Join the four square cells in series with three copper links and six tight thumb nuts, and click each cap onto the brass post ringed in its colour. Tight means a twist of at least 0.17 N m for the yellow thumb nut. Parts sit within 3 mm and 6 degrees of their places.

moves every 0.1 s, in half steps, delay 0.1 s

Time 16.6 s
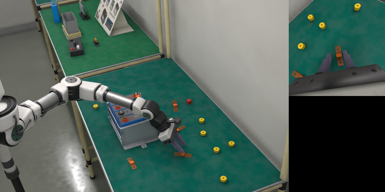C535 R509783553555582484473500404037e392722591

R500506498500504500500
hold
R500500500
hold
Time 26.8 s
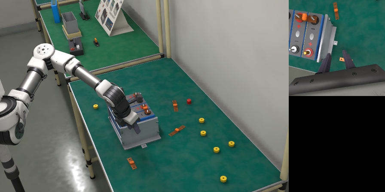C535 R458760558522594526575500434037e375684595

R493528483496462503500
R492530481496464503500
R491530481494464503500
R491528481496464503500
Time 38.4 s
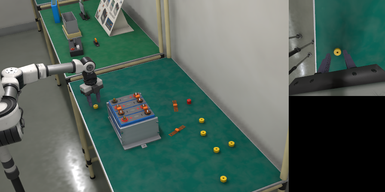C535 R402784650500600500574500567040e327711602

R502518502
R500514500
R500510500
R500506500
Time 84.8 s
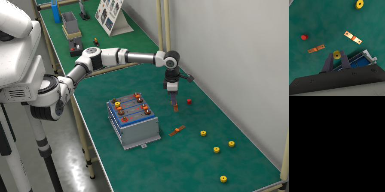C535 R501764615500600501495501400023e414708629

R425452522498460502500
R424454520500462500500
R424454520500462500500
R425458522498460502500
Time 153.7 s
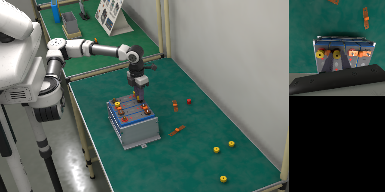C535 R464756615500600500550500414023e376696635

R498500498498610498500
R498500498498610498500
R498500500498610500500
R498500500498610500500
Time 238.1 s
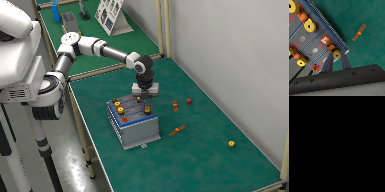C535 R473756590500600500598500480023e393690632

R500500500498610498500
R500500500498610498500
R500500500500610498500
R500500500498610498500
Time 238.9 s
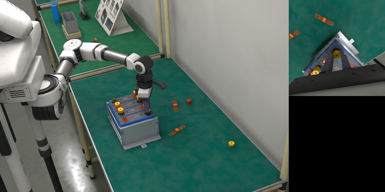C535 R473756590500600501473500404023e394699634

R500500500498610500500
R500500500498610500500
R500500500498610500500
R500500500500610500500
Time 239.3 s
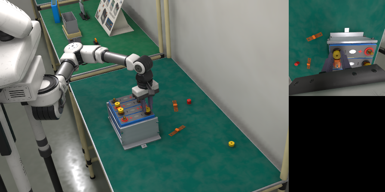C535 R473756590500600500411500454023e394703634

R500500500500610500500
R500500500500610500500
R500500500498610500500
R500500500498610500500e500520502
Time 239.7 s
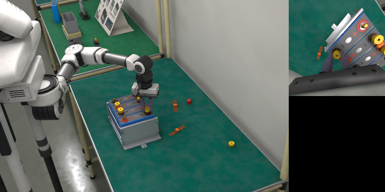C535 R473756590500600500406500534023e394706635

R500500500500610498500
R500500500500610498500
R500500500498610500500
R500500500498610500500
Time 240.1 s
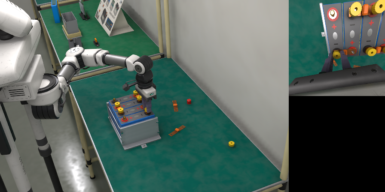C535 R473756590500600500461500592023e395709635

R500500500498602498510
R500500500498564498507
R500500500498524500500
hold
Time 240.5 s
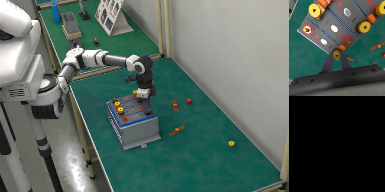C535 R473756590500600500529500596023e395710635

hold
hold
R500500498500492500500
R500500498500454500500e500506500
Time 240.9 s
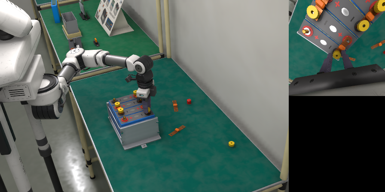C535 R473756590500600500529500596030e395710635

R500500500502414500500
R500500502502394500500
R500500500500390500500
R500500500500390500500
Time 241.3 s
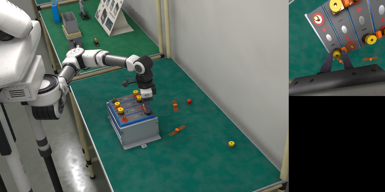C535 R473756590500600500477500597030e395709635

R500500500500390502500
R500500500500390502500
R500500500500390500500
R500500500500390500500
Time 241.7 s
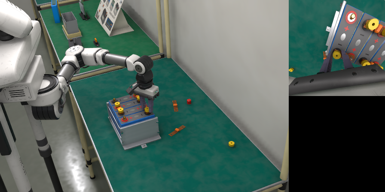C535 R473756590500600500413500549030e395707635

R500500500500390500500
R500500500500390500500e502492498
R500500500500390502500
R500500500500390502500
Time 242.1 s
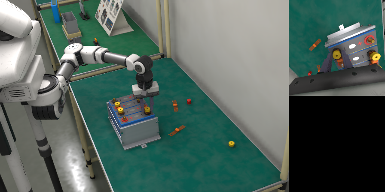C535 R473756590500600500405500469030e394704635

R500500500502390500500
R500500500502390500500
R500500500500390500500
R500500500500390500500e498488498
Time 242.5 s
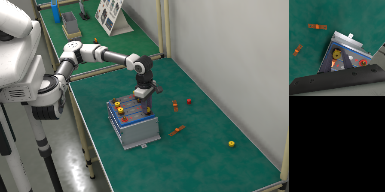C535 R473756590500600500467500405030e394699634

R500500500500390502500
R500500500500390502500
R500500500502390500500
R500500500502390500500
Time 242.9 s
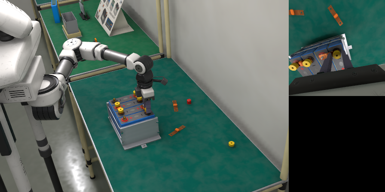C535 R473756590500600500538500407030e394697634

R500500500500390500500
R500500500500390500500e501484496
R500500500500390502500
R500500500500392502500
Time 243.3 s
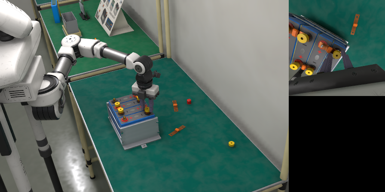C535 R473756590500600500594500465030e393692633

R500500500500392502500
R500498500502390500500
R498500500502396500500e499478494
R500500500500436500500
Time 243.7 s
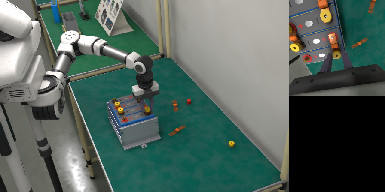C535 R473756590500600500590500544030e393686631

R500500502500478500500
R500500502500496500500
R500500500500500500483
hold
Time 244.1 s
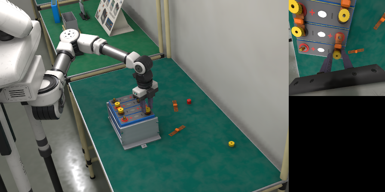C535 R473756590500600500573500568030e393685631

hold
hold
hold
hold
hold
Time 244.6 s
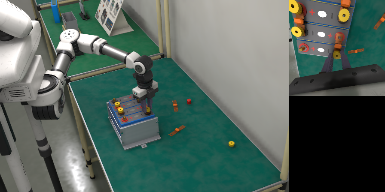C535 R473756590500600500573500568023e393685631

hold
R500500500500546500500
R500500500500590500500
R500500500498606500500
R500500500498608500500
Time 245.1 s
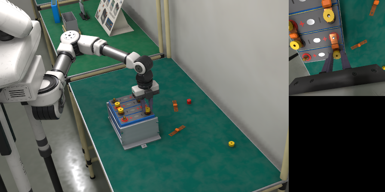C535 R473756590500600500598500522023e393688632

R500500498498610500500
R500500498498608500500e501528506
R500500498498608498500
R500500498498608498500
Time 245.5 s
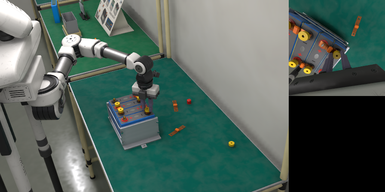C535 R473756590500600500588500453023e394692633

R498500498498610498500
R498500498498610500500
R498500498498608500500
R498500498498608500500e501526504
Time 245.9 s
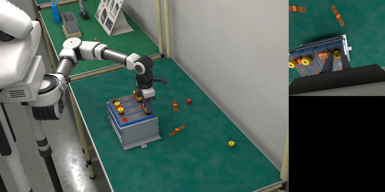C535 R473756590500600501526501404023e394697634

R498500500498610500500
R498500500498610500500
R498500500498608500500
R498500500498608500500
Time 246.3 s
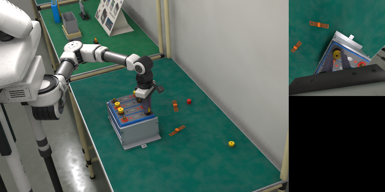C535 R473756590500600501448501415023e394701634

R498500500498608500500
R498500500498608500500
R500500500498608500500
R500500500498608500500
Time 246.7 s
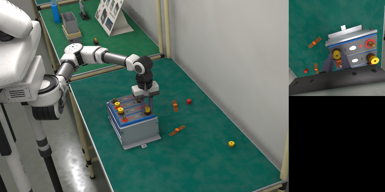C535 R473756590500600500401500488023e394705635

R500500500498598500500
R500500500500586500500e506514499
R500500500500572500500
R500500500500558500500
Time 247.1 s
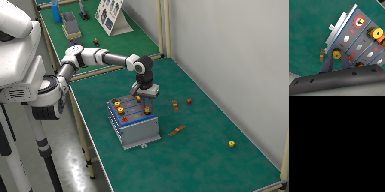C535 R473756590500600500413500550024e395707635

R500500500500542500500
R500500500500528500500
R500500500500516500500
hold
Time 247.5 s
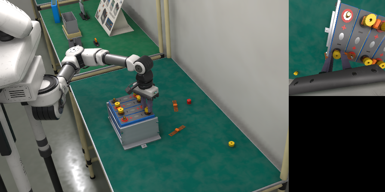C535 R473756590500600500426500567024e395708635

hold
R500500500500510500500
R500500500500520500500
R500500500500524500500
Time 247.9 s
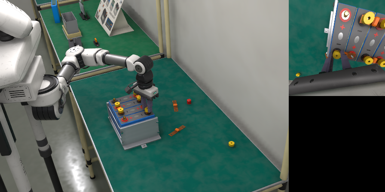C535 R473756590500600500431500572024e395708635

R500500500500520500500
R500500500500514500500
hold
hold
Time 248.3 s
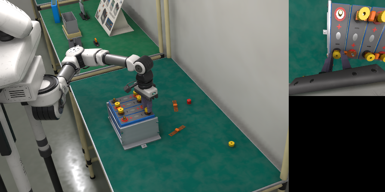C535 R473756590500600500438500578024e395708635

R500500500500502500510
R500500500500502500506
hold
hold
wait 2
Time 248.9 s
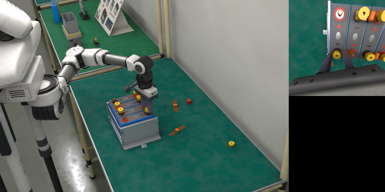C535 R473756590500600500438500579030e395708635

hold
hold
R500490500
R502480498500498500510
R515480493498488502500
